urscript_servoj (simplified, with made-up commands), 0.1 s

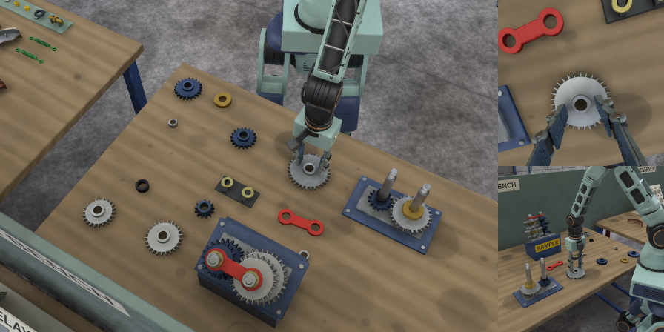R joints -12 32 -18 123 20 28 7, 427 -18 49, 0 0 -100, -46 -89 0, 50. Torso joints 379. Base. Camera 1111 -132 1131, -52 -3 -85, -6 100 0
servoj([-0.2169, 0.5500, -0.3055, 2.1551, 0.3553, 0.4824, 0.1151])
rq_move(163)
set_torso([0.379])
set_base([0.000, 0.000, 0.0000])

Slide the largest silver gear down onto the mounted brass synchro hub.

servoj([-0.2012, 0.5738, -0.2870, 2.1563, 0.3701, 0.4530, 0.1019])
set_base([0.000, 0.000, -0.0001])
